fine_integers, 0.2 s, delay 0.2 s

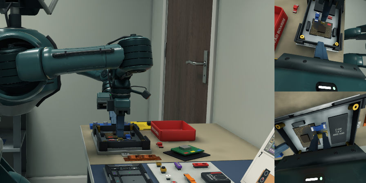R 361 1 39, 0 0 -100, 0 -100 0, 16. L 358 128 46, 0 -70 -72, -100 0 -1, 0. Base. Camera 160 -1318 371, 19 97 -14, 98 -19 3
36076,148,3868,31378,64,-22,1553,35753,12756,4559,17674,-17712,7262,0,0,0,0

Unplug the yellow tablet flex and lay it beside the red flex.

36176,131,4268,31416,76,-34,671,35770,12020,3859,17681,-17684,7235,19,-6,24,6
